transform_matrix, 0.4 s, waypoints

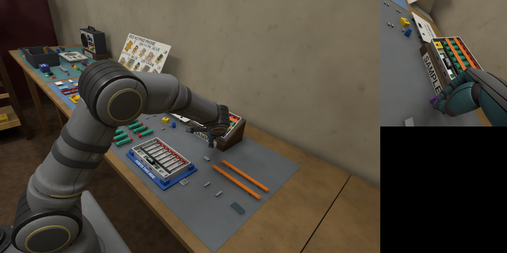R 573 50 48, 10 7 -99, 81 57 12, 0, tips 13 32 104, 14 47 105, 5 37 55. Base. Camera 52 -359 508, 60 61 -52, 73 -68 6
matrix: -0.579 0.809 0.097 0.573 0.815 0.574 0.073 0.050 0.003 0.122 -0.993 0.048; gripper: 0.000; thumb: 0.013 0.032 0.104; index: 0.014 0.047 0.105; middle: 0.005 0.037 0.055
base: 0.000 0.000 0.000

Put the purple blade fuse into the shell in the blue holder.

matrix: -0.896 0.440 -0.063 0.465 0.441 0.897 -0.003 0.049 0.055 -0.030 -0.998 0.068; thumb: 0.013 0.039 0.102; index: 0.014 0.041 0.103; middle: 0.006 0.038 0.052
